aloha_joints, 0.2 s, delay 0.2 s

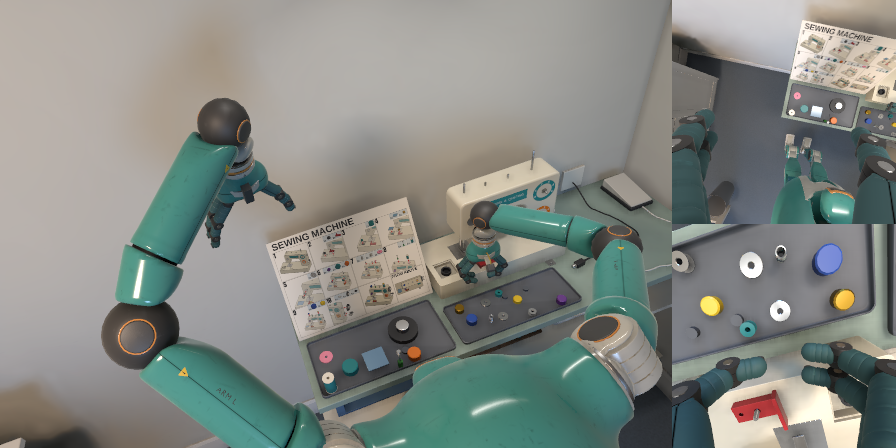R joints 66 60 -58 84 79 -84 -41, 516 -306 74, -1 1 -100, 23 97 1, 29, tips 0 -24 129, 12 23 131, -12 23 131. L joints 150 70 -91 83 -62 110 -36, 423 230 602, 27 6 -96, 14 -99 -2, 126, tips 0 75 145, 12 -74 147, -12 -74 147. Torso joints 473. Base. Camera -270 200 1136, 75 -13 -65, -31 -94 -17
[2.618, 1.216, -1.587, 1.441, -1.078, 1.922, -0.634, 1.00, 0.000, 0.075, 0.145, 0.012, -0.074, 0.147, -0.012, -0.074, 0.147, 1.150, 1.053, -1.019, 1.470, 1.386, -1.458, -0.709, 0.23, 0.000, -0.024, 0.129, 0.012, 0.023, 0.131, -0.012, 0.023, 0.131, 0.473, 0.000, 0.000, 0.000]

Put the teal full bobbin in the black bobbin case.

[2.616, 1.216, -1.588, 1.441, -1.078, 1.921, -0.635, 1.00, 0.000, 0.075, 0.145, 0.012, -0.074, 0.147, -0.012, -0.074, 0.147, 1.075, 1.150, -1.026, 1.521, 1.396, -1.397, -1.148, 0.23, 0.000, -0.024, 0.130, 0.012, 0.023, 0.130, -0.012, 0.023, 0.131, 0.473, 0.000, 0.000, 0.000]
